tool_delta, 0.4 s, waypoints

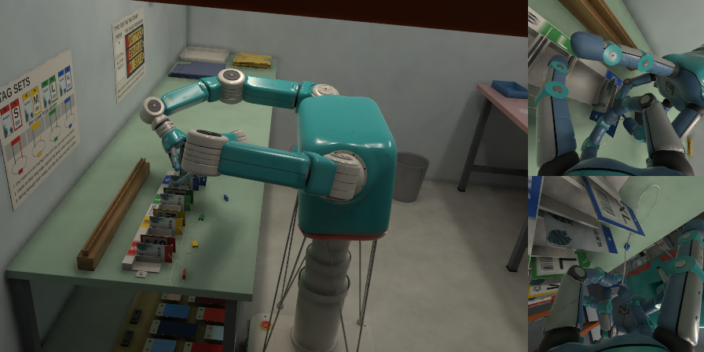R -165 690 1354, 65 66 -37, 70 -71 -4, 12, tips 0 -13 112, 96 0 108, 0 13 111, -96 0 109. L -175 692 1343, -68 61 42, -66 -75 3, 0, tips 0 4 111, 82 0 119, 0 -5 111, -82 0 118. Base. Camera 788, 4 46 89, 100 -8 0

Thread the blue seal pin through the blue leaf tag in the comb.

R500500502500500500495t500505500i499500500m500496500r500500500 L500500500t500496497i500500500m500504498r500500500 B500500500
